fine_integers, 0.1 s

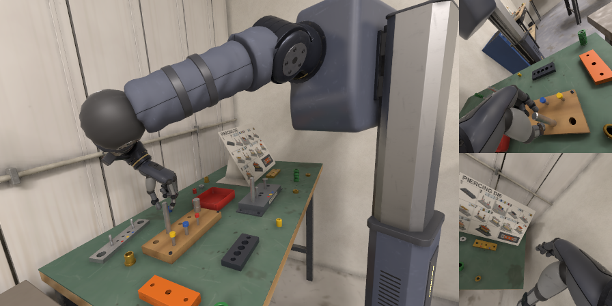R 378 -448 1212, 0 0 -100, 100 0 0, 96, tips 15 -12 123, 21 106 124, 4 106 125, -13 107 122, -28 104 102. L 363 397 933, 0 0 -100, 72 70 0, 12, tips 15 -28 124, 15 -67 126, 7 -44 74, -10 -41 66, -22 -39 60. Base. Camera -240 598 1206, 78 -59 -21, -62 -78 -8
37784,-44757,121219,-22211,-22211,3,9600,1494,-1204,12306,2111,10566,12424,395,10633,12532,-1254,10669,12162,-2815,10436,10223,36330,39749,93257,12198,28922,22,1238,1520,-2775,12445,1528,-6656,12550,662,-4370,7361,-1027,-4052,6639,-2165,-3877,5950,0,0,0

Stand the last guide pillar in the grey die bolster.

37780,-44778,121214,-22212,-22212,-1,9600,1492,-1200,12307,2112,10562,12425,393,10631,12533,-1256,10666,12164,-2816,10434,10224,36315,39744,93271,12198,28924,23,628,1520,-3216,12445,1528,-6166,12551,658,-4355,7307,-1031,-4061,6599,-2093,-3892,5871,-15,2,0
